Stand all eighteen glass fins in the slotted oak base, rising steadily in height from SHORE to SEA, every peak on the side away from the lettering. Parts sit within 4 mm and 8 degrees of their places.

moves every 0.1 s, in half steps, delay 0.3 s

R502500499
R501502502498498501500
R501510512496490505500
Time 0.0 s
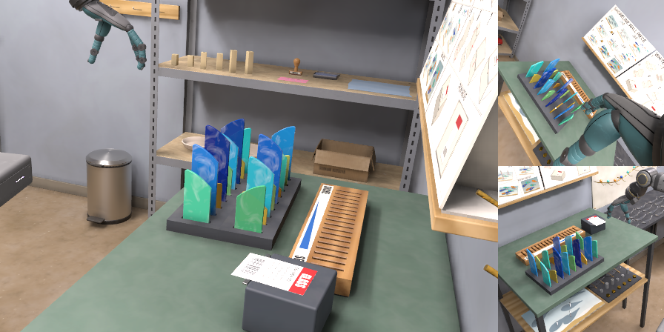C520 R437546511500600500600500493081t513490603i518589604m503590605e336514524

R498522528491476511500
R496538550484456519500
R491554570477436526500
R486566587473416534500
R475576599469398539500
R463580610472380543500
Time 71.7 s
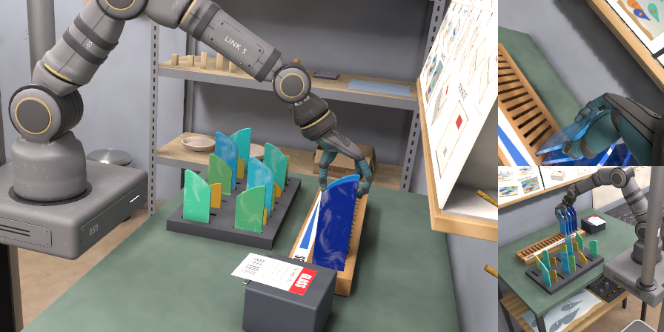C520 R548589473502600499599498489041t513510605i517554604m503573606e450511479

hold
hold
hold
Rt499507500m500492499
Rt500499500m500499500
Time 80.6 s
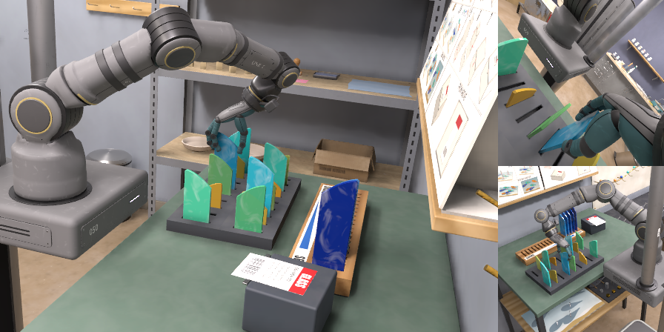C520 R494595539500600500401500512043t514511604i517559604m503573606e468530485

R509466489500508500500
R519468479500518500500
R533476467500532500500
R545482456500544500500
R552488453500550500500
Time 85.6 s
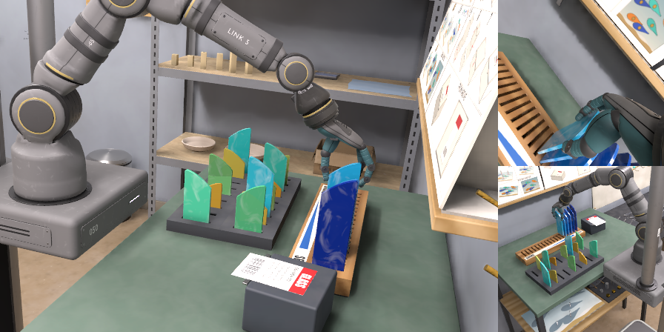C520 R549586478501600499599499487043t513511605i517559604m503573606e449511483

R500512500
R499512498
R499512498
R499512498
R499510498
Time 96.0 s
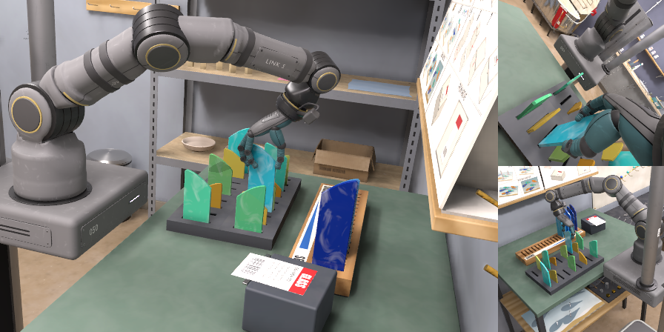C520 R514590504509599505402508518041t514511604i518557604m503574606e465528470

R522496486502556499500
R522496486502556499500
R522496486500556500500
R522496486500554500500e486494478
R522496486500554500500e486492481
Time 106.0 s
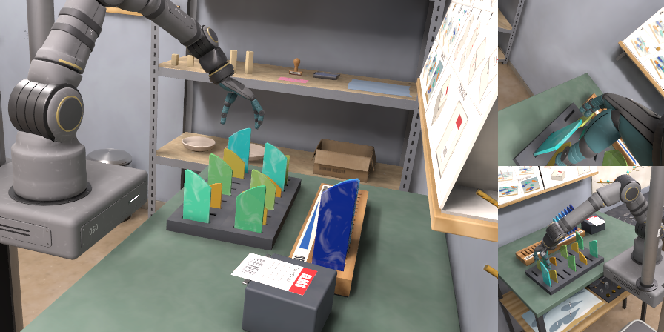C520 R500588570500600500599500488074t513496605i518582606m503583605e428510514

R500548497
R502540496t500503500i500499499m500496500
R500526497t500505500i500497500m500494501
Ri500496500
R500504497t500501500i500499500m500499500
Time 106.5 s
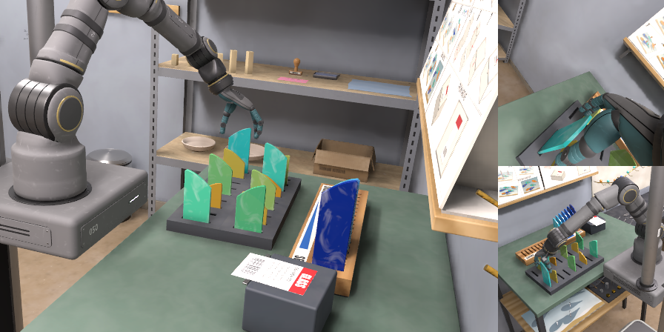C520 R500595570500600500599500489074t513496605i518582606m503583605e429512517

Rt500505500i500496500m500498499
Rt500502500i500499500m500498500
Rt500507500i500494500m500493500
Rt500511500i500489500m500488500
Rt500511500i500489500m500489500
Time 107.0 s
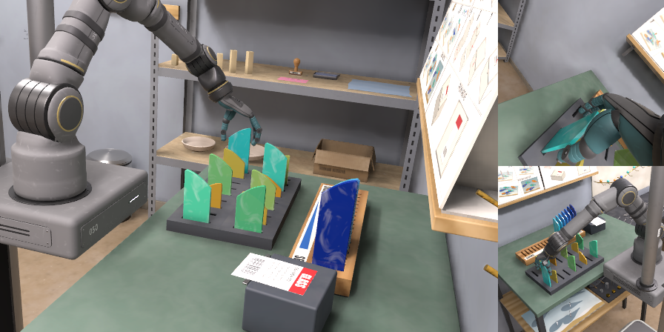C520 R500599570500600500599500489064t513501605i518578605m503578605e430513518

Rt500501500i500501500m500501500
Rt500507500i500501500m500499499
Rt500513499i500497500m500496499
Rt500514499i500494500m501494499
Rt500515498i500491499m501489499
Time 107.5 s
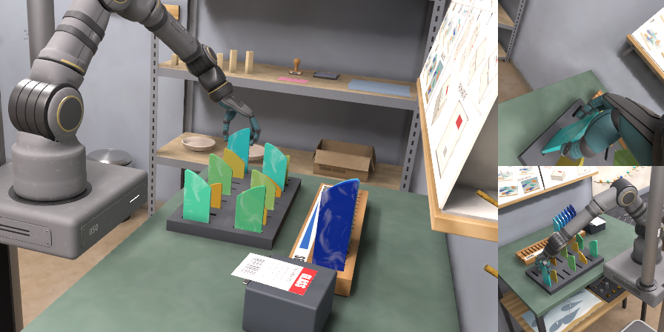C520 R501599570500600500599500489049t513507605i518567606m503571606e430513518

Rt499515498i500493499m501486498
Ri500494499m500485498
Rt499515498
hold
hold
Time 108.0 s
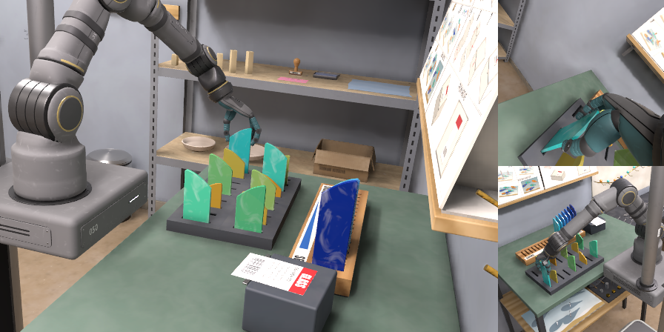C520 R500599570500600500599500489043t514511605i518561605m503574606e430513518

R500490497
R500480497
R500470497
R500462497
R504446495
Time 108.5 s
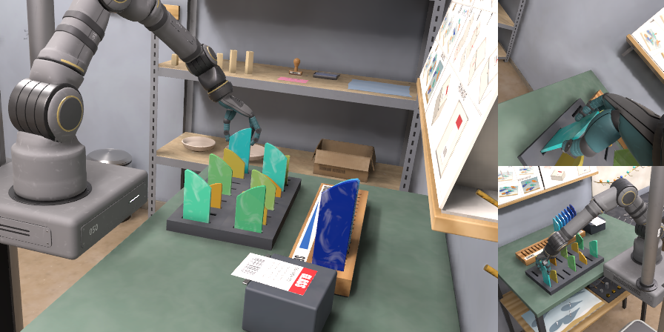C520 R500598570500600500599500489042t514511605i518558604m503574606e430513518

R511430487
R519416469500502500500
R524414448500504500500
R521428426500506500500
R514450406499506498500
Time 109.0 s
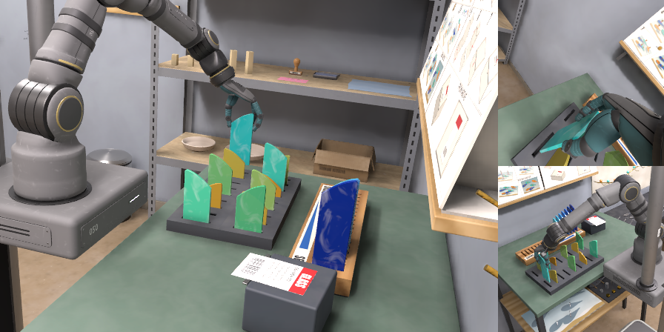C520 R501589570500600500599500489042t514511605i518558604m503574606e429510514

R514478389499506498500
R520498380t498515498
R540512380
R560518385
R579522391
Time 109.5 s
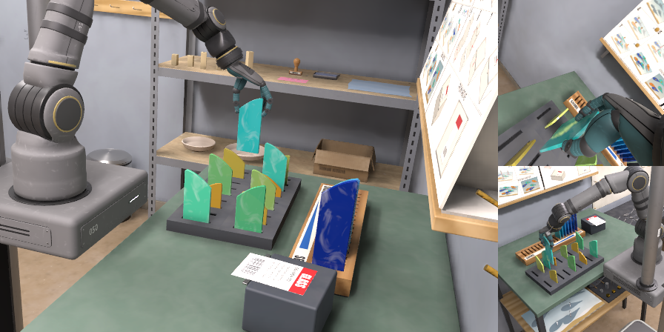C520 R506576551501600500599499485042t514511605i518558604m503574606e426504502

R589522397
R591520397
R591518397499498498500
R587518395
R586520394
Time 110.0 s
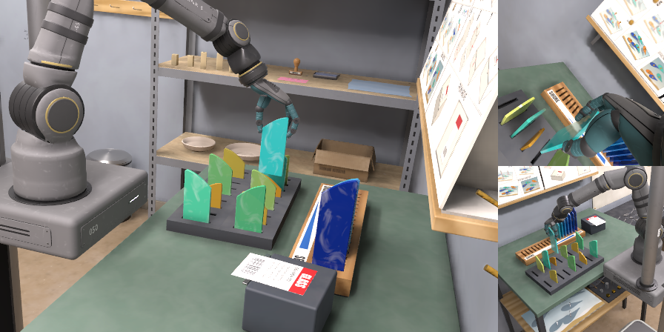C520 R521580527500600500599500484042t513511605i518558604m503574606e428503496

R582520392500498497500
R581520393
R570518403
R561516417500498500500
R544512439
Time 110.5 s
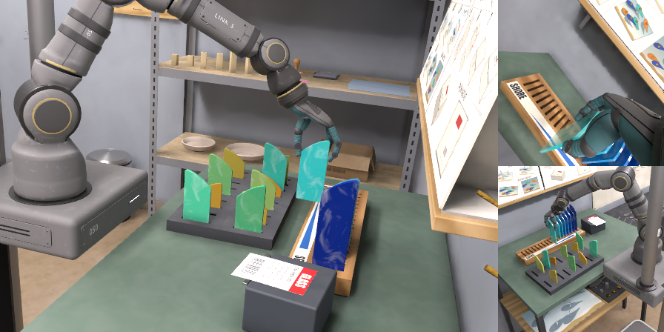C520 R539584507500600499599499486042t513511605i518558604m503574606e441508495

R530510456
R516508474
R508506487
R504502495
hold
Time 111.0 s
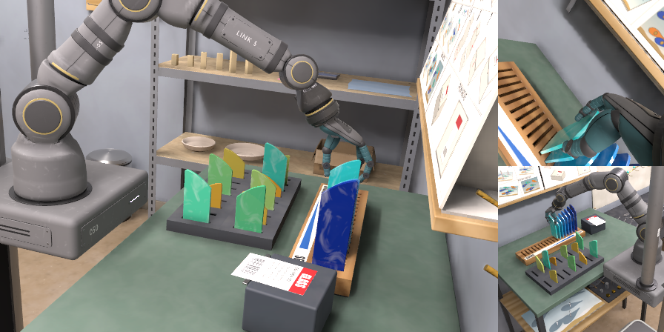C520 R552588490500600499599499487042t513511605i518558604m503574606e452513489

hold
R499498498502500499500
hold
hold
R499500498
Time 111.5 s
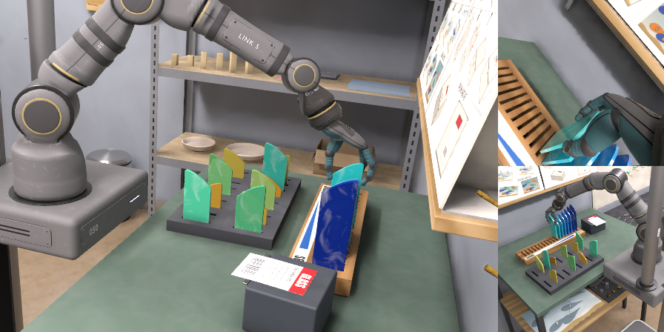C520 R553589489501600499599499487042t513511605i518558604m503574606e453514488

R499504498500498500500
R499508498
R497510500
R497512500500498500500
R497512500
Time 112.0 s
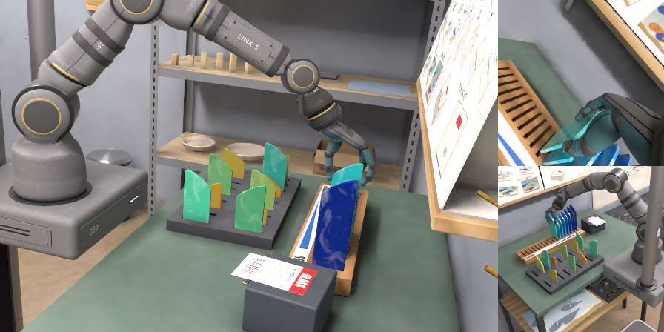C520 R553589489501600500599499487042t513511605i518558604m503574606e453514488

R499512498
R499512498
R500512497
R500512497
R500510497
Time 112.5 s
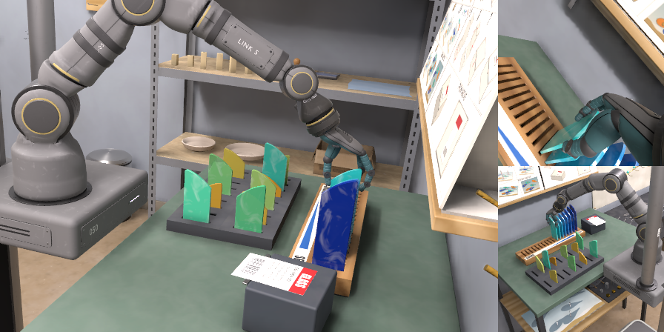C520 R553592489501600500599499488042t513511605i518558604m503574606e454515488

R499510498
R499510498
R499512498
R499510498
R499506498
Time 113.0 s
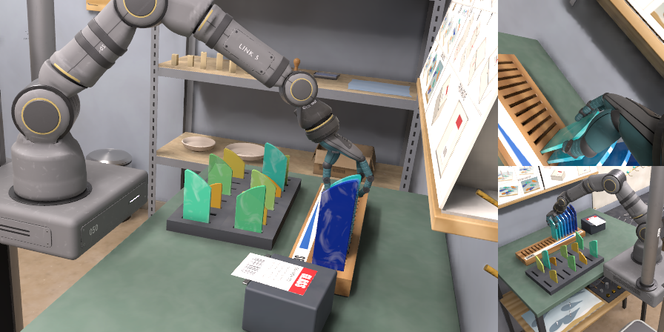C520 R553595489501600500599499488042t513511605i518558604m503574606e455515488

Rt498515497m502485497
hold
hold
R500500497t499508499m500492499
Rt500500501m499500500
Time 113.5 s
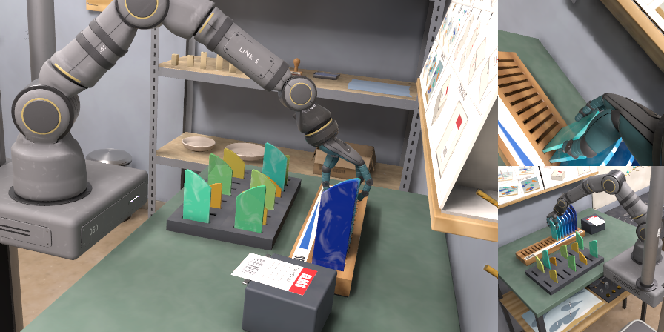C520 R553597489501600500599499488042t513511605i518558604m503574606e455516488

Rt500499500i500501500m499501500
R500500500t500499500i500502500m500502500
Rt500498500i500503500m500502500
Rt500498500i500504500m500503500
Rt500492500i500514501m500507500
Rt500492500i500517501m500508500
Rm500504500
Ri500507500m500499500
